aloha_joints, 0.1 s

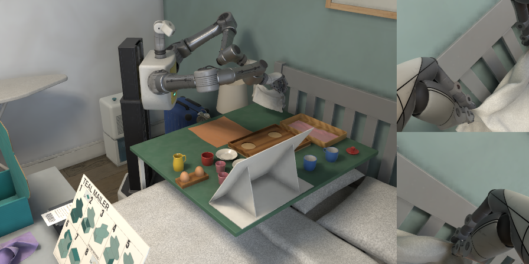R joints 97 71 -86 101 -122 25 -126, 726 -138 202, 48 26 -84, 74 40 54, 0, tips 17 41 136, 25 53 135, 6 52 136, -11 51 132. L joints 118 38 -95 120 70 -94 128, 609 -7 203, 22 9 -97, -90 -37 -24, 0, tips 17 -42 136, 27 -54 136, 6 -53 136, -11 -51 132. Torso joints 553. Base. Camera 449 -2114 978, -8 88 -47, 100 8 -1
[2.058, 0.660, -1.657, 2.092, 1.224, -1.646, 2.229, 0.00, 0.017, -0.042, 0.136, 0.027, -0.054, 0.136, 0.006, -0.053, 0.136, -0.011, -0.051, 0.132, 1.699, 1.233, -1.510, 1.756, -2.134, 0.432, -2.197, 0.00, 0.017, 0.041, 0.136, 0.025, 0.053, 0.135, 0.006, 0.052, 0.136, -0.011, 0.051, 0.132, 0.553, 0.000, 0.000, 0.000]

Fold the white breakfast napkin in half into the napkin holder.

[2.058, 0.655, -1.659, 2.084, 1.220, -1.646, 2.227, 0.00, 0.020, -0.068, 0.126, 0.022, -0.040, 0.130, 0.006, -0.046, 0.132, -0.011, -0.052, 0.132, 1.692, 1.234, -1.502, 1.754, -2.148, 0.438, -2.185, 0.00, 0.020, 0.067, 0.126, 0.022, 0.040, 0.130, 0.006, 0.045, 0.132, -0.011, 0.051, 0.132, 0.553, 0.000, 0.000, 0.000]
